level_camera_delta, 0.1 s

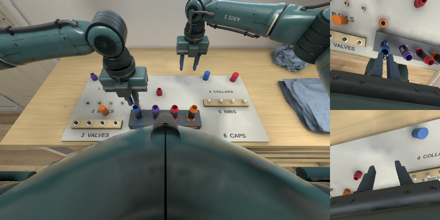R 99 359 452, 0 100 0, 100 0 0, 46. L -102 329 245, 1 100 1, 100 -1 1, 10. Base. Head 0 57. Camera 480, 0 84 54, 100 0 0

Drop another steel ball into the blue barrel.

R500500500 L500514501500500500490 B500500500
